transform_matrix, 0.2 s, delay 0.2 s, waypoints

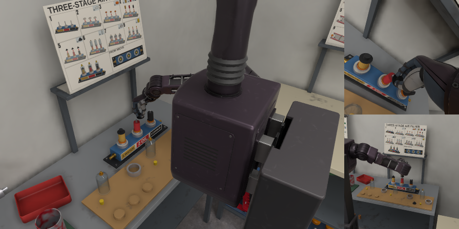R 522 -336 173, -1 0 -100, 99 -17 -1, 10, tips 13 29 104, 20 50 105, 5 52 105, -8 35 50, -18 34 46. Base. Camera -91 410 852, 42 -70 -58, -85 -53 2
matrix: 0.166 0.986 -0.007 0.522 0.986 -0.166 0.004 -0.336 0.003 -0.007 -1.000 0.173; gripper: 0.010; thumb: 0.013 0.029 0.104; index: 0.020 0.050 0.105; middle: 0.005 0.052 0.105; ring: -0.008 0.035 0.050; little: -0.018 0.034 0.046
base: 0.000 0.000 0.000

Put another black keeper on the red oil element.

matrix: 0.157 0.988 -0.006 0.544 0.988 -0.157 0.004 -0.331 0.003 -0.006 -1.000 0.164; gripper: 0.000; thumb: 0.013 0.033 0.104; index: 0.019 0.047 0.105; middle: 0.006 0.049 0.104
base: 0.001 0.001 0.000
